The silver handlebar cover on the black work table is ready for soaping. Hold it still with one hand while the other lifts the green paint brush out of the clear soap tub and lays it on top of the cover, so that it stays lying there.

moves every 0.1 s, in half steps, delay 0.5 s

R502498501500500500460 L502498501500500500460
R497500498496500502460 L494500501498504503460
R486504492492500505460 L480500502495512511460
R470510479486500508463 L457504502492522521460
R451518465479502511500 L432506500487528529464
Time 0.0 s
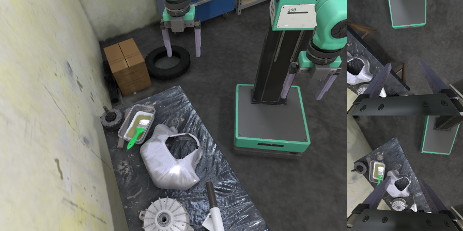C553 R494614393500600500598500482080e507561466 L576633355500600500598500482080e649584368

R437522457475502513500 L416508500483532532500
R432524454473500514500 L408510500480534532500
R431524452473500514500 L407510499477534533500
R432522454474502515500 L407508502474532531500e477520502
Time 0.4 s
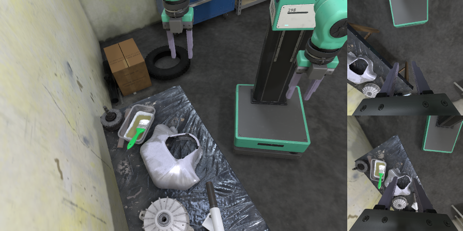C553 R492615392499600498598501482042e507561466 L573633355496600499598503478035e649584368

R432522454474502515500 L407506502471532532500e475516503
R432522454473502514500 L407506502471532532500
R432522454473502514500 L408506500469530530500
R431522452473502514500 L408504500468528529500
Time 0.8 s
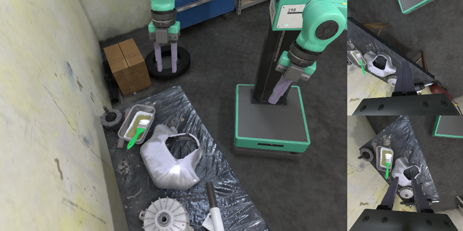C553 R478620381490597479598506481035e505565466 L554635355471595490585521452000e646589368

R430522454474502515500 L408504500466526528500
R431520455474502515500 L408504500463524529500
R436518458473502514500 L417502501462522528500
R445514464473502514500 L429500501460522527500
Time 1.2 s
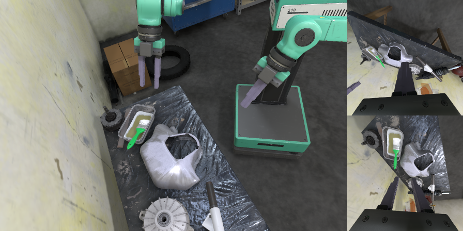C553 R463626371480590461597512478035e502569464 L533637355448583481566526429000e640593369

R460508473475500513500 L447498502465518523500
R476502483482500510500 L467496503472512518500
R489498491490500505500 L485496502483508513500
Le498508503
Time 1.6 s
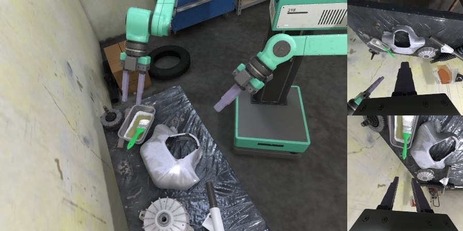C553 R448631361472579446595516474035e499576460 L513639354428565474546517413000e632600372

R502498501497502501500
hold
R503498502499500502500
hold
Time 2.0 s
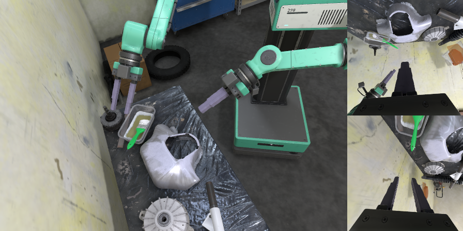C553 R440633355467568435594519472035e498580458 L503639355417547470535501406000e627608376

hold
R502496501
hold
L505496503
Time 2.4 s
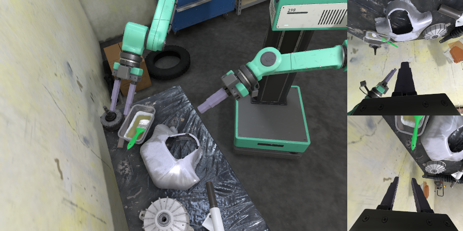C553 R439633355466567434594519471035e498580458 L502639354416546470534501406000e627609376

hold
hold
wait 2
R503506502e499508497 L501506503e496506502
R503518502e499520497 L501518503e496520502
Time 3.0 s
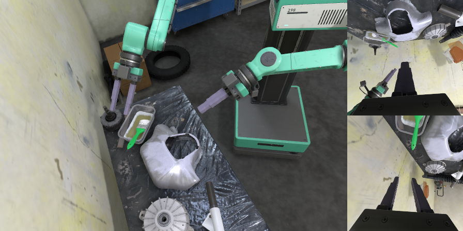C553 R439633355466567434594520471035e498580458 L503639355416546470534501406000e627609376

R502530501e499536497 L502532501e497534501
R501542503e499546497 L503542499e499544502
R502550501e499550497 L503550499e498550503
R503550502e498550496 L503552502e498550503
R503546502e499548497 L502546504e498546503
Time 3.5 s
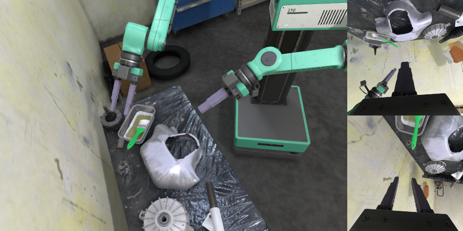C553 R439634355466567434594519471035e498580458 L503639355416546470534501406000e627609376

R503538502e499544497 L502538501e497542501
R503536502e499546497 L502536501e497540501
R502540501e499548497 L503540502e497542501
R502540501e499546497 L503540502e497542501
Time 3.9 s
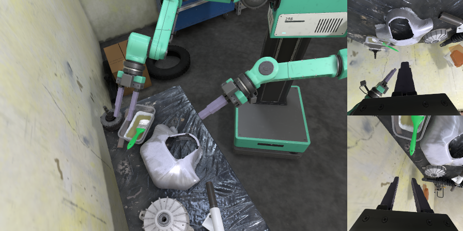C553 R439643355466567434594519471035e498589458 L503648354416546470534501406000e627618376

R502540501e499546497 L502540501e497542501
R503540502e498548499 L502540501e497542501
R503540502e498548499 L502542501e497544501
R502538501e499546497 L502538501e497542501
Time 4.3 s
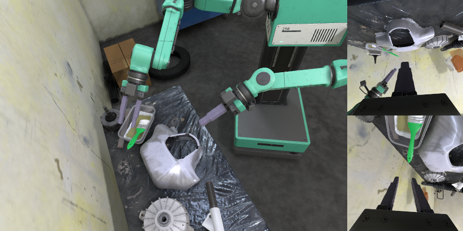C553 R439652355466567434594520471035e498598458 L503657355416546470534501406000e627628377

R502530501e498544499 L502530501e498536499
R502516501e500532500 L502518501e498522499
R503504502
L503498502
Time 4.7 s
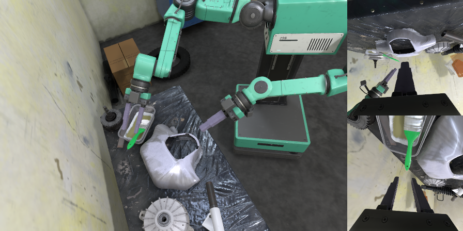C553 R439662355466567434594520471035e498608458 L503667355416546470534501406000e627637377

hold
hold
R498510496 L494522499
R494520491 L487542494497500501500
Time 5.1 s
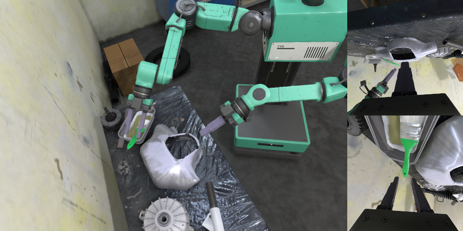C553 R439670355466567434594520471035e498616458 L503675355416546470534501406000e627645376

R490528489 L485550493
R490530489 L489548495
R492526490500500500500 L494534499
R495522492 L497518501
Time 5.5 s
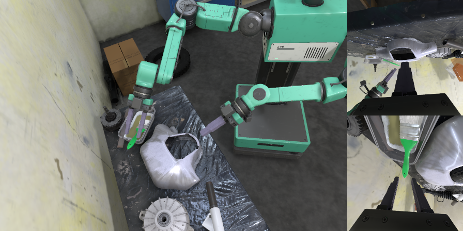C553 R439670355466567434594520471035e498616458 L503675355416546470534501406000e627645376

R498514496 L500506500
R498506496 L500508500
R499502497
R500500500
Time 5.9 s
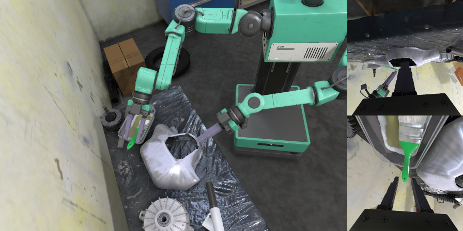C553 R437676353466567434594519471035e496622455 L500685353416545470534500406000e623651381

hold
R500500500500500500465
hold
R502500501
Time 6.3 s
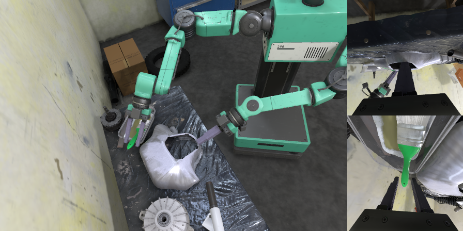C553 R436679351466567434594519471035e496626453 L499687353416544470534500406000e622653382

hold
hold
hold
R498490499508500498500
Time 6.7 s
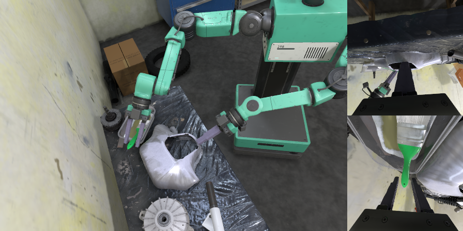C553 R436679351466567434594519471035e496626453 L499687353416544470534500406000e622653382

R498478496519500495500
R499468494529500495500
R497466493535502493500
R497468489533502492500
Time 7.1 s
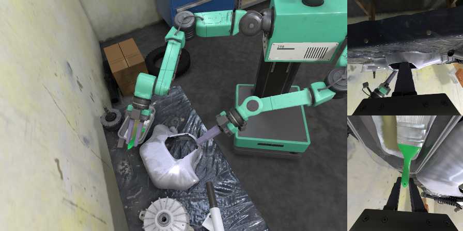C553 R436680351466567434594519471020e496626453 L499687353416544470534500406000e622653383

R502470482530500493500
R503480488520500498500
hold
R499496502
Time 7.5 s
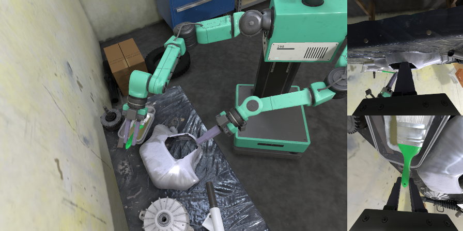C553 R435675350469578445595520475020e496634447 L499687353416544470534500406000e622653382

hold
hold
hold
hold
